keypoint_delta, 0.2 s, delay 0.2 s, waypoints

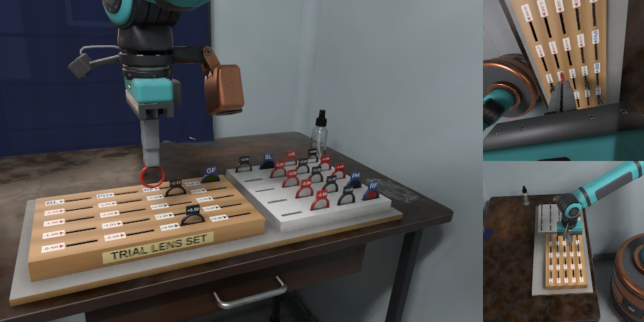R -127 199 529, 1 100 1, -41 0 91, 2. Camera 338, 2 35 94, 100 -4 0

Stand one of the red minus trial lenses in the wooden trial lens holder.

R434504427496500506499499498
